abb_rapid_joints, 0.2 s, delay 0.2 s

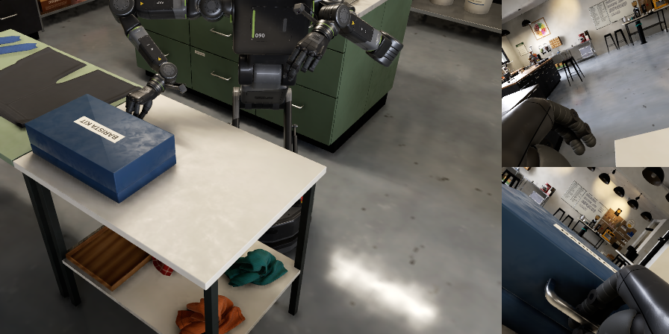R joints 31 91 -73 129 -17 -75 121, 380 -486 67, 44 -32 -84, 67 -50 54, 0, tips 15 41 123, 24 52 126, 5 49 124, -10 43 55, -22 42 51. L joints 87 29 -55 92 61 -63 41, 600 25 382, 27 -42 -86, -86 31 -42, 32, tips 15 -23 124, 24 -70 125, 6 -70 126, -10 -40 66, -21 -39 59. Torso joints 280. Base. Camera 1886 -128 1044, -79 3 -61, 1 100 3
T_ROB_R: MoveAbsJ [31.3,91.1,-72.7,129.0,-16.8,-74.6,120.9], vmax, fine, tool0;
T_ROB_R: g_MoveTo 0.0;
T_ROB_R: Set_thumb [14.8,41.4,123.0];
T_ROB_R: Set_index [24.3,51.9,126.0];
T_ROB_R: Set_middle [4.9,49.1,123.8];
T_ROB_R: Set_ring [-9.9,43.0,55.5];
T_ROB_R: Set_little [-21.9,41.8,50.6];
T_ROB_L: MoveAbsJ [87.3,28.7,-54.7,91.8,60.5,-63.0,41.3], vmax, fine, tool0;
T_ROB_L: g_MoveTo 31.8;
T_ROB_L: Set_thumb [15.1,-23.2,123.9];
T_ROB_L: Set_index [23.7,-69.9,125.1];
T_ROB_L: Set_middle [6.0,-69.9,125.5];
T_ROB_L: Set_ring [-10.2,-40.1,65.9];
T_ROB_L: Set_little [-21.1,-39.5,59.5];
Set_torso [280.0];
Set_base [0.0,0.0,0.0];

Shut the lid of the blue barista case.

T_ROB_R: MoveAbsJ [31.0,91.2,-73.1,129.8,-17.2,-75.2,121.0], vmax, fine, tool0;
T_ROB_R: g_MoveTo 11.9;
T_ROB_R: Set_thumb [14.7,30.5,123.9];
T_ROB_R: Set_index [24.7,65.1,125.4];
T_ROB_R: Set_middle [4.9,60.7,124.5];
T_ROB_R: Set_ring [-9.9,41.0,59.5];
T_ROB_R: Set_little [-21.9,40.8,53.6];
T_ROB_L: g_MoveTo 31.6;
T_ROB_L: Set_thumb [15.2,-22.9,124.0];
T_ROB_L: Set_index [23.7,-70.0,125.1];
T_ROB_L: Set_middle [6.0,-70.0,125.5];
T_ROB_L: Set_ring [-10.2,-40.0,65.8];
T_ROB_L: Set_little [-20.8,-39.5,59.5];
